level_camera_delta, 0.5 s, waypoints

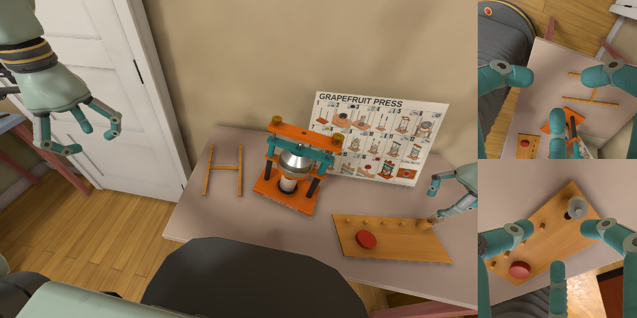R 574 472 268, -6 100 -2, 27 0 -96, 53, tips 0 -35 146, 30 17 147, -30 17 147. L -302 261 296, 0 100 1, -63 0 78, 50, tips 0 33 133, 28 -16 134, -28 -16 134. Base. Camera 600, 0 73 68, 100 0 0

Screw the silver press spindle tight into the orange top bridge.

R532520491502474501501t500501501i500500500m500500500 L500500500500500500501t500500500i500500500m500500500 B500500500
